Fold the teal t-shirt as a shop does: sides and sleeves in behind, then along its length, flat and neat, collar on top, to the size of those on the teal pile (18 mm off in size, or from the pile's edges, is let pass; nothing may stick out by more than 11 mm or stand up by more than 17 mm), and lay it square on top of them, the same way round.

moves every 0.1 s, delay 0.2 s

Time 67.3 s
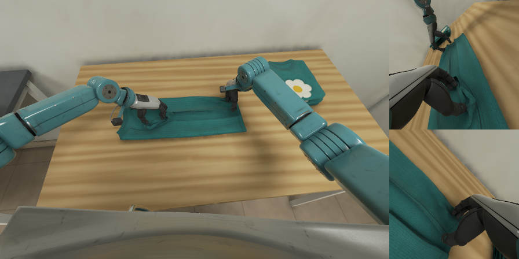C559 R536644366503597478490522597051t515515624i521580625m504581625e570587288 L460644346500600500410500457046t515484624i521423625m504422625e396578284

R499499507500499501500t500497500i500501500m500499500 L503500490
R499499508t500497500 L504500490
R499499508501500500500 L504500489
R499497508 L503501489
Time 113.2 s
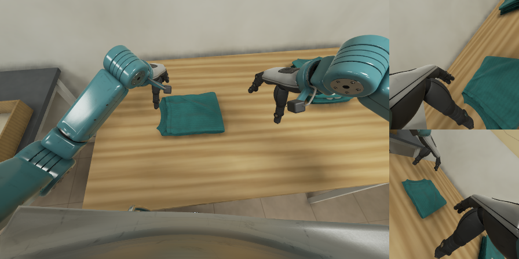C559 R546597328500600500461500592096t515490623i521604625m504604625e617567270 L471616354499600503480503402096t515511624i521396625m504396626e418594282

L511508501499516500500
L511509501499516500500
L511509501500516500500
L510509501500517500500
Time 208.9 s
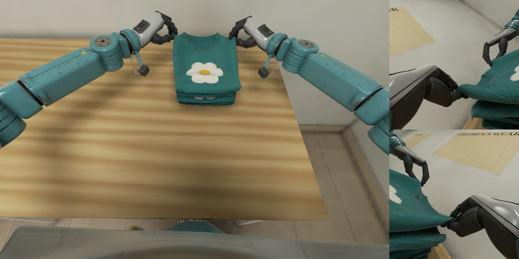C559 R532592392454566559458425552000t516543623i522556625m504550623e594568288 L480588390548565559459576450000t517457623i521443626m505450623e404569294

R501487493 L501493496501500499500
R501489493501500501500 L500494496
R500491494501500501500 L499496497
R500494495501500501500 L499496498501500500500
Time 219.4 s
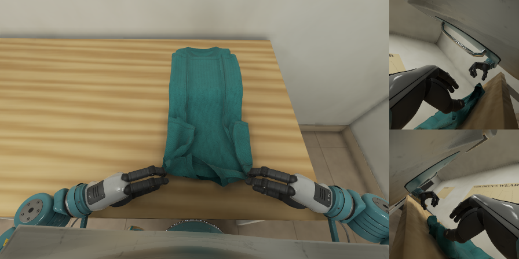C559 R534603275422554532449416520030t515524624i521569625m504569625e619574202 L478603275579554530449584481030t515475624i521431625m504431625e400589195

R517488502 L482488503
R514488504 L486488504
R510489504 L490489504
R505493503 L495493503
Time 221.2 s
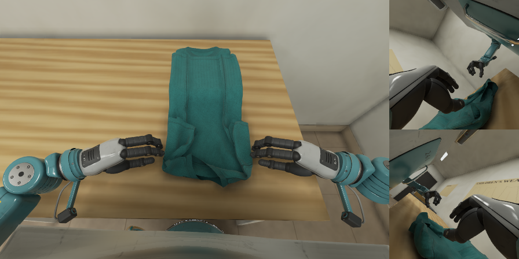C559 R535596289425561526443420520030t515524624i521569625m504569625e627569220 L477596290575561525442579481030t515475624i521431625m504431625e388591217

R475508524499498495500 L528508522499502504500
R476510520499498496500 L527510519499502504500
R480513514499498497500 L523513513499502504500
R484516508499498497500 L517516507
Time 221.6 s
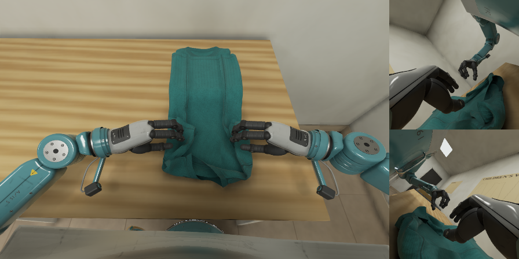C559 R525598300429567522436425520030t515524624i521569625m504569625e624574236 L488598300572567520436575481030t515475624i521431625m504431625e390595237

R489518503 L512518503500500501500
R493519501 L507519500500500501500
R497516496 L504516496
R499510491 L501511491
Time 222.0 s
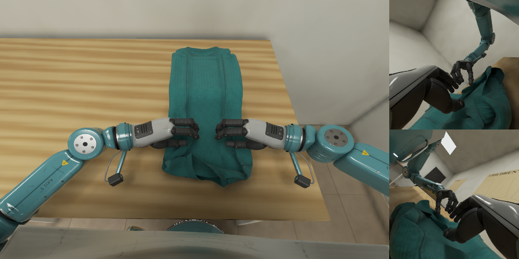C559 R519604304431570520433428519030t515524624i521569625m504569625e620579245 L495604304570569518433572482030t515475624i521431625m504431625e396599243

R500505487 L500506487
R500502486 L499502485
R500500484 L500500484e498499486
R500499482 L500500482
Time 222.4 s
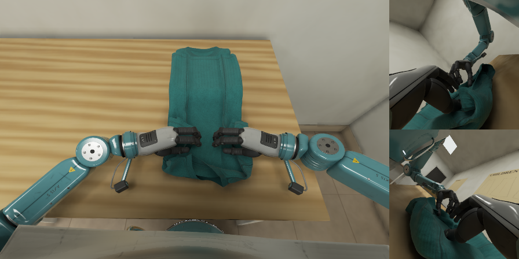C559 R517610301431570520433428519030t515524624i521569625m504569625e619582242 L496610301569570518433572482030t515475624i521431625m504431625e397600240

R500500480 L500500481
R500500480 L499500480
R500500479 L500500479
R500500479 L500500479
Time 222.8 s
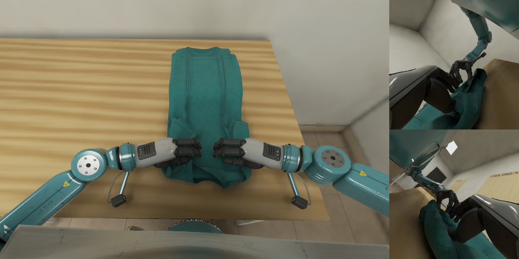C559 R517610293431570520433428519030t515524624i521569625m504569625e621580237 L496610294569570519433572482030t515475624i521431625m504431625e395599234

R500500479e502498483 L500500479
R500501480 L500500479
R499501479 L500500479
R499501479 L500501480
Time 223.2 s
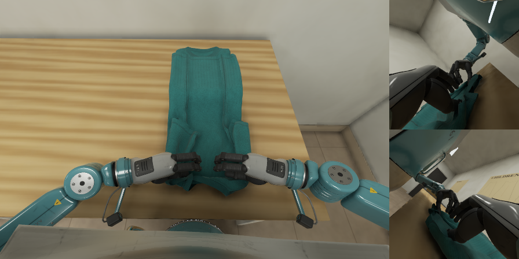C559 R517610284431570520433428519030t515524624i521569625m504569625e622578231 L496610284569570518433572482030t515475624i521431625m504431625e393597227

R500500480 L500501481
R500500481 L500501481
R500500483 L500500482
R499500484 L499500484
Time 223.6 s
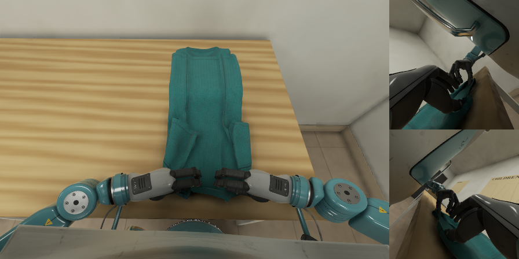C559 R517610275431570520433428519030t515524624i521569625m504569625e623576224 L496611276569570519432572482030t515475624i521431625m504431625e391594220

R500499487 L499499487
R501497490 L499497490500500499500
R507494494500500502500 L494494494500500497500
R513491498501500504500 L487490497501500496500
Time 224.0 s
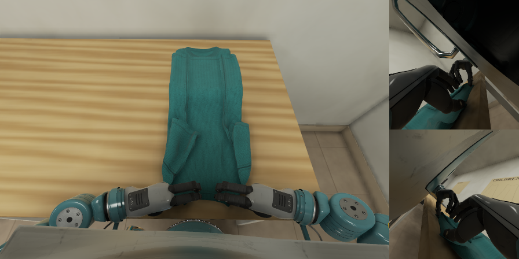C559 R517610269431570520433428519030t515524624i521569625m504569625e624574219 L496610269569570518433572482030t515475624i521431625m504431625e389591215

R519488500502500506500 L479488501502500495500
R524486502502501506500 L474486504502499495500
R527486506501502504500 L471485508501498496500
R528487511500502502500 L470486511500498498500
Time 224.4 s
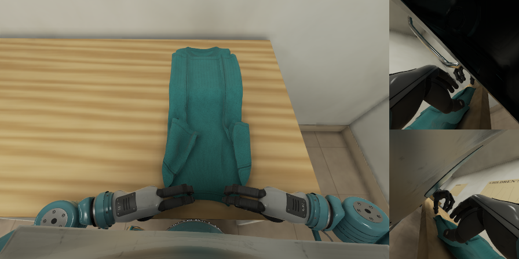C559 R522606267428566521437425518030t515524624i521569625m504569625e625571213 L491606267573566519436575483030t515475624i521431625m504431625e384585213

R527489516500502501500 L470489516500498499500
R525490518500503501500e502491497 L473491518500498499500
R521493517 L478494517500498499500
R515496514 L483496514e501500499
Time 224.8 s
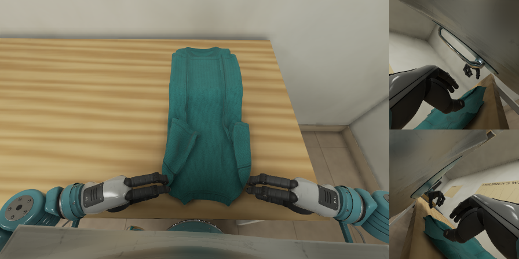C559 R534601272425563523441422519030t515524624i521569625m504569625e627562209 L478600272575563522440578482030t515475624i521431625m504431625e380577208

R508499509501501500500 L491498509
hold
hold
hold
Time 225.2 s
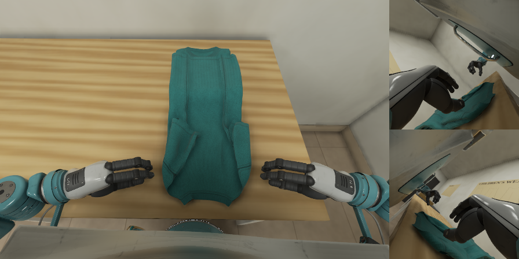C559 R540599277426562525441422520030t515524624i521569625m504569625e628561209 L471598278575562523441578481030t515475624i521431625m504431625e380577208

R498498502499500498500 L500497506500499502500
R495497505498500497500 L500494512499499504500
R493496508498501496500 L499492516499500505500
R492496509498501495500 L499491519498500506500
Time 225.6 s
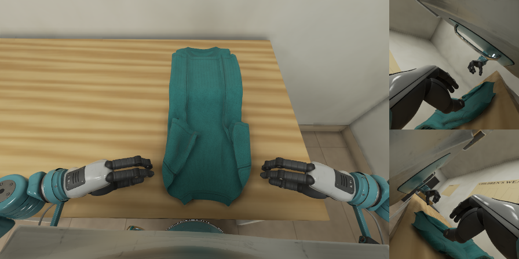C559 R541599278426562526441422520030t515524624i521569625m504569625e628561210 L470598279575562523441578481030t515475624i521431625m504431625e379576209

R491496509498501494500 L500489522498500507500
R489495510498500494500 L501489525498500507500
R488495511498500493500 L501489527498500508500
R489496511498501493500 L502490528498499509500e492480544
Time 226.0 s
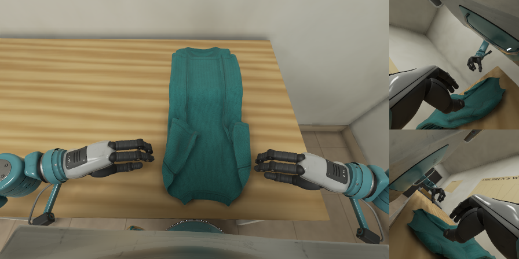C559 R537597282431569524435427524030t515524624i521569625m504569625e631557217 L470594287568570522433571479030t515475624i521431625m504431625e371570224

R489497510498501494500 L502491526498499508500e499493533
R490498509498501494500 L504492524499500506500e504505525
R490498509498501494500 L504494522500500506500e507510522
R490498509498501495500 L505495523501500507500
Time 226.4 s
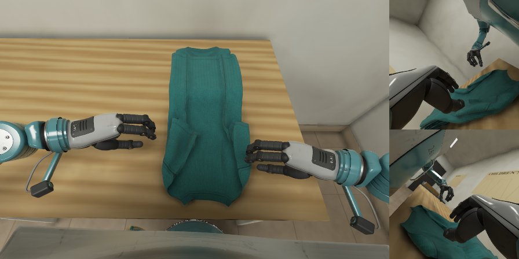C559 R533595286439576522429435526030t515524624i521569625m504569625e633554228 L470590298559579519425562476030t515475624i521431625m504431625e367562242

R489499509498501495500e497504520 L505495525501501507500
R488499509497500495500 L506494526501501507500
R486500510497500494500 L507494528502500509500
R483501513497500492500e488528522 L508494534502501510500
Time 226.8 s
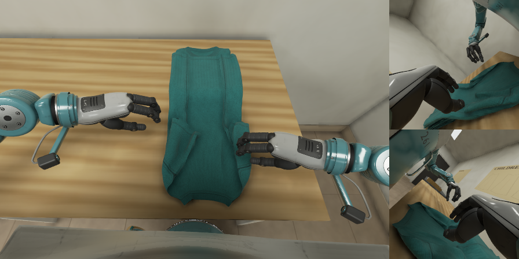C559 R528595290446581521424442529030t515524624i521569625m504569625e632554237 L472588308551584519419554477030t515475624i521431625m504431625e372567252

R481501516497501491500e477552517 L509493539502501511500
R481502517497502491500e463570511 L511494541503501512500
R481502516496503491500e451572511 L512494542503501513500
R481503515496503491500e443562515 L512495542503501513500
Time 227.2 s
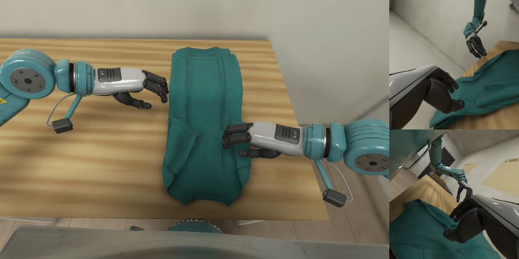C559 R521595295455588517418452531030t515524624i521569625m504569625e626567246 L475586323538590521412542480030t515475624i521431625m504431625e381573268

R481504514497502491500e441548518 L511497541503502512500
R481504513497501491500e444535520 L511500539504502512500
R481504511497501491500e449524521 L512501538505501511500
R481505509497501491500e455515519 L512503536505501510500
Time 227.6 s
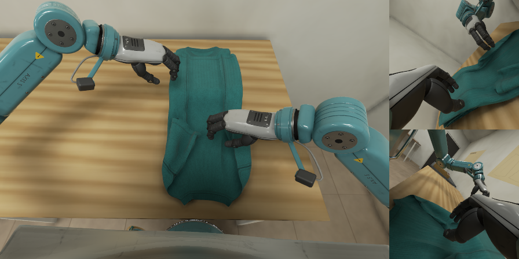C559 R514597301467593513414464537030t515524624i521569625m504569625e603594252 L479585341522595524405526484030t515475624i521431625m504431625e395570286

R482505508497501492500e462509516 L512505533505501509500
R484506507497501494500e470505512 L513506531505501509500
R486508507498500495500e476504509 L512507529505501509500
R487509506498500495500e481502508 L511508527504501508500
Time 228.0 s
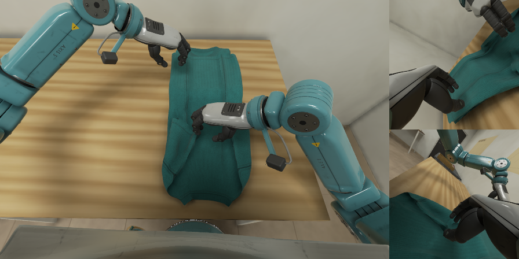C559 R506599306479597509411477539030t515524624i521569625m504569625e584601260 L484586357507595529402512487030t515475624i521431625m504431625e407566297

R488509505498501495500e484501506 L510508524504501507500
R489509504499501496500e486501505 L510507521504501506500
R491507503499500497500e489501504 L509506518503501505500
R493506503499500497500 L507506516502501504500
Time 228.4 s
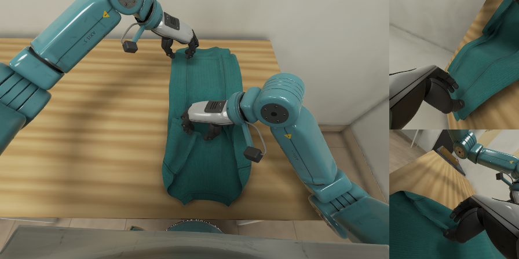C559 R501603308487599505410486541030t515524624i521569625m504569625e575602264 L488589369496594535401500489030t515475624i521431625m504431625e419562303

R494505502 L505504512502501503500
L503502506
hold
hold
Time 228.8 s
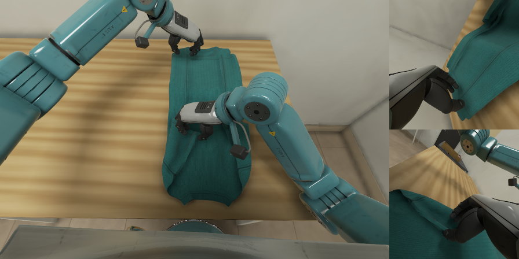C559 R498605309491599504409490541030t515524624i521569625m504569625e571602265 L491592375491592537401494490030t515475624i521431625m504431625e426559306

hold
hold
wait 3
R502495500500501501500e497501498
R505490500501503502500e495503496
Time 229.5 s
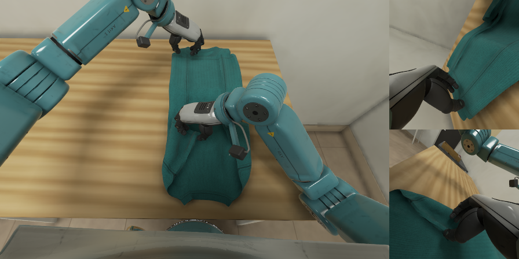C559 R497606309491599504410490541030t515524624i521569625m504569625e571602265 L492592376491592538401494491030t515475624i521431625m504431625e427559306

R507485500502504503500e494504494
R509482499502504503500e492504494
R510479499502505504500e490504495
R511477500502506504500e489504496
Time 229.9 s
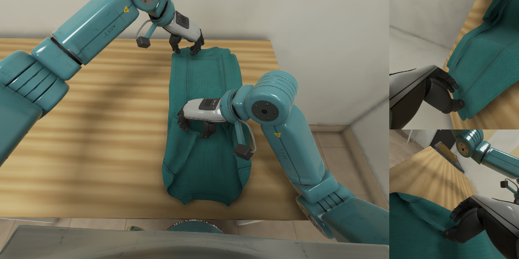C559 R500601309488599506412486545030t515524624i521569625m504569625e569603263 L492592376491592538401494491030t515475624i521431625m504431625e427559306

R511478500503505504500e489502497
R510480499503504504500e489502498
R508484499502504503500e490501499
R506488500501503502500e492500500
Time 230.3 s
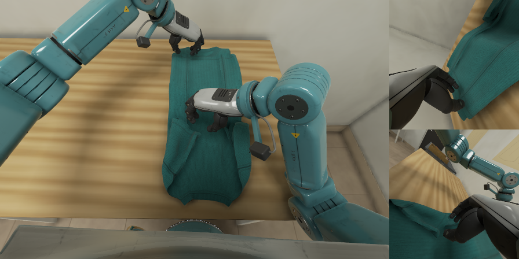C559 R504592309482598511417479551030t515524624i521569625m504569625e565605261 L492592376491592538401494491030t515475624i521431625m504431625e427559306

R503494500
R501498500500501500500
hold
hold
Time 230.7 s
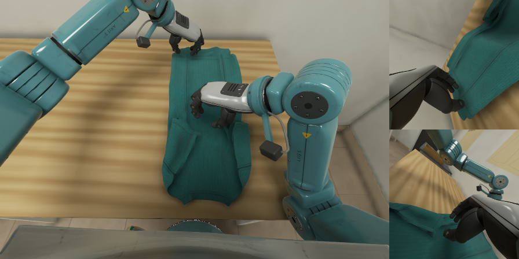C559 R506587309480597513419476553030t515524624i521569625m504569625e562605261 L492592376491592538401494490030t515475624i521431625m504431625e427559306

hold
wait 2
R498500499501498500500
R496499498502495501500
R493498497503492502500e505499502
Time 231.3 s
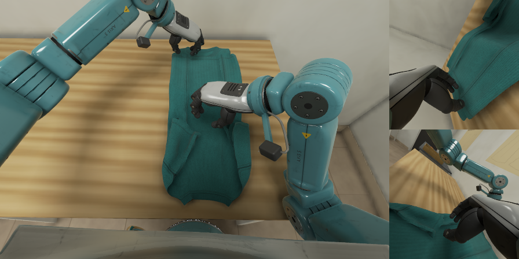C559 R506587309480597513419476554030t515524624i521569625m504569625e561605261 L492592376491592538401494491030t515475624i521431625m504431625e427559306

R490496495504489502500e507498503
R488495493505487503500e508498503
R486494490506484505500e510498503
R484493488507482506500e511498503
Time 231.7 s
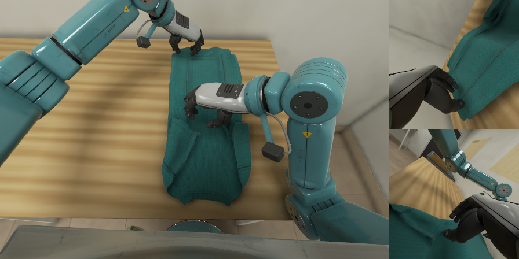C559 R502586308476596516413471541030t515524624i521569625m504569625e563605262 L492592376491592538401494490030t515475624i521431625m504431625e427559306

R483491485507480507500e512497504
R483490482507478509500e514496505
R484488480506478512500e516495504
R485486479506478514500e517494504
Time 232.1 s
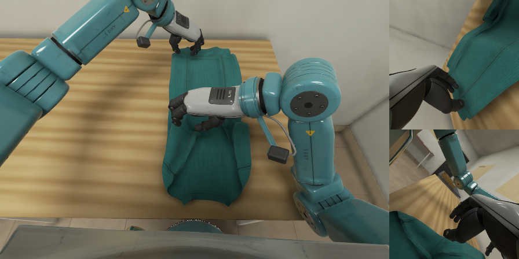C559 R495582302462591517409460512030t515524624i521569625m504569625e568603264 L492592376491592538401494491030t515475624i521431625m504431625e427559306

R487483477505479515500e518493505
R490480477503480517500e519492505
R493477480500482520500e520491505
R496474484498485521500e521491504
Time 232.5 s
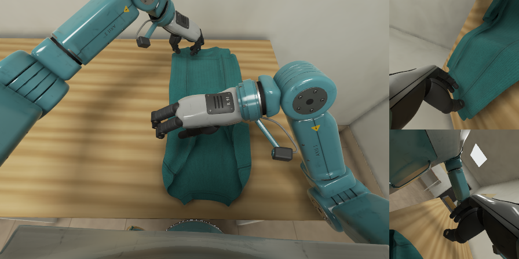C559 R488575292440580509420443480030t515524624i521569625m504569625e575601266 L492592376491592538401494491030t515475624i521431625m504431625e427559306

R500472489496489522500e521490504
R503470497493494522500e522489503
R505470506491499522500e522488503
R507472516489504521500e521487502
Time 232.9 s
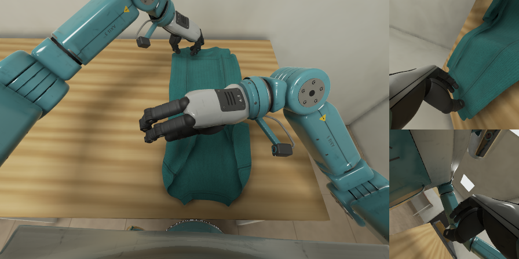C559 R486563285418557493447421469030t515524624i521569625m504569625e584597268 L492592376491592538401494491030t515475624i521431625m504431625e427559306

R508475527486508518500e521486501
R509478535485512515500e519485503
R507481539485515512500e517484505
R502484540485516509500e513483509
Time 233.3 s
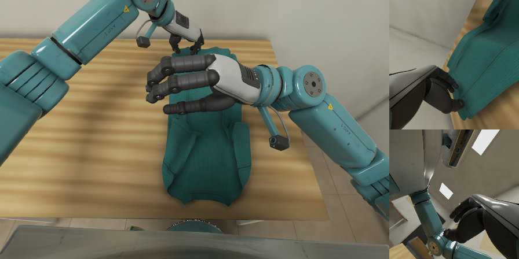C559 R488551292406533491468406484030t515524624i521569625m504569625e593591269 L492592376491592538401494490030t515475624i521431625m504431625e427559306

R495486536486516505500e507481514
R488491531488515500500e503479519
R484499525488513494500
R482510519488512487500
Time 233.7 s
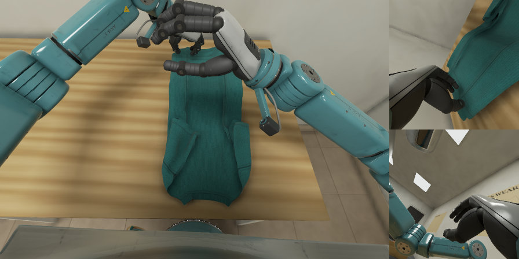C559 R488543311403521510481403514030t515524624i521569625m504569625e599583273 L492592376491592538401494491030t515475624i521431625m504431625e427559306

R483520514489510483500e499473520
R486529509491509478500e498476517
R490537504491506474500e498475515
R496541500492504473500e499474514
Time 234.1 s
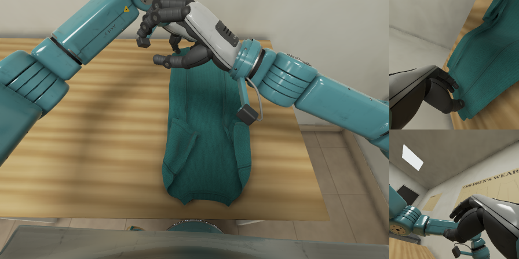C559 R481550320412542520466412534030t515524624i521569625m504569625e599572283 L492592376491592538401494490030t515475624i521431625m504431625e427559306

R503543495493502472500e500475512
R509542492494500471500e500476510
R513539490495499472500e499476509
R516535488495498474500e499478508
